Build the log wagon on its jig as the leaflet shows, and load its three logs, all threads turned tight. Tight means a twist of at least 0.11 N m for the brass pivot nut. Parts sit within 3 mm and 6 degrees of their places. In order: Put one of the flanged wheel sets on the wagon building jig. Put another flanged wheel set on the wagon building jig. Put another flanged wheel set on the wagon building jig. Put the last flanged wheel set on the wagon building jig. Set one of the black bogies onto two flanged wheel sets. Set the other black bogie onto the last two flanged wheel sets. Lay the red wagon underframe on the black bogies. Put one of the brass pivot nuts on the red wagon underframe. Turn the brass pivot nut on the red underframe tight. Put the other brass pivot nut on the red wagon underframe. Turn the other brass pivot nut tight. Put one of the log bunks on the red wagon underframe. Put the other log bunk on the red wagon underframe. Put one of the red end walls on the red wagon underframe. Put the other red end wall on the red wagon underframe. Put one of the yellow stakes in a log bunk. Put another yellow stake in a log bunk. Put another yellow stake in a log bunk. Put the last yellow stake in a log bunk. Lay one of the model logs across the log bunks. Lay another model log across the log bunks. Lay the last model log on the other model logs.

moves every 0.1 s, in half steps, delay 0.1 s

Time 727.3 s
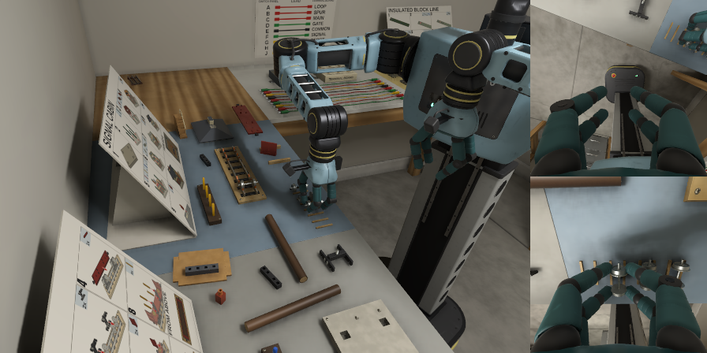C535 R535638422500600500468500595016t519485631i519517631m481516630r481484630e521574496 L587594397500600500439500579030t519523631i519477631m481477631r481523631e637547340

R404436559494500498500
R381454574494500498500
R370472580494500498500
R364490584494500498500
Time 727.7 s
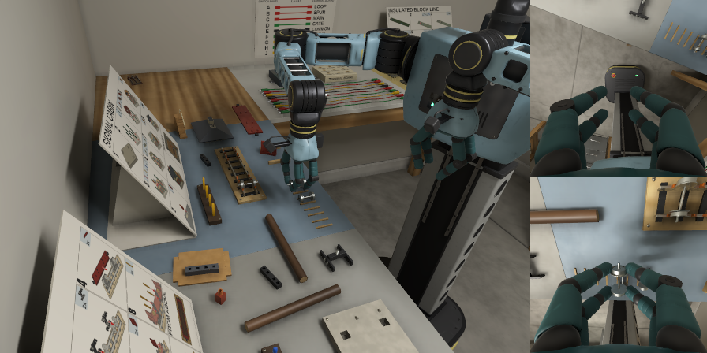C535 R522628429501600497468504595016t519485631i519517631m481516630r481484630e522570508 L587594397500600500439500579030t519523631i519477631m481477631r481523631e637547340

R370504580494500498500e515496553
R379520575493500499500e513498540
R402530561
R430538545
